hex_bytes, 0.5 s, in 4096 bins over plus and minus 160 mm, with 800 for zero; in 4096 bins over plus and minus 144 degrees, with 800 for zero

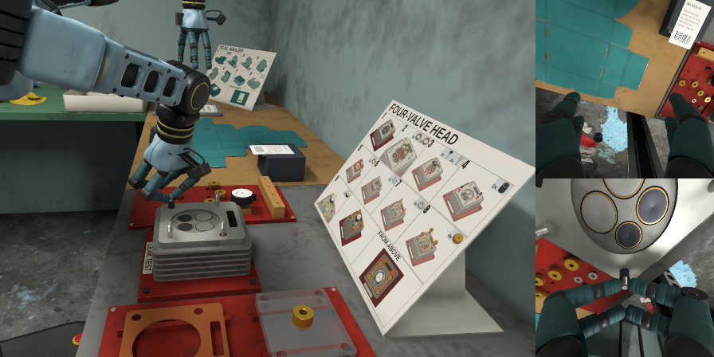R -173 319 643, -22 96 17, -62 0 -78, 4, tips 19 -10 109, 19 10 109, -19 8 109, -19 -7 109. L -197 123 1111, 0 100 0, 48 0 -88, 112, tips 19 66 131, 19 -66 131, -19 -66 131, -19 66 131. Base. Camera 1213, 3 38 92, 100 -7 0

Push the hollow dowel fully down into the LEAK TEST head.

8137FE85B800800800FFF8008187F28007D87E68007DF7E68008217E8800800800800800800000800800800800800800800800800800800800800800800
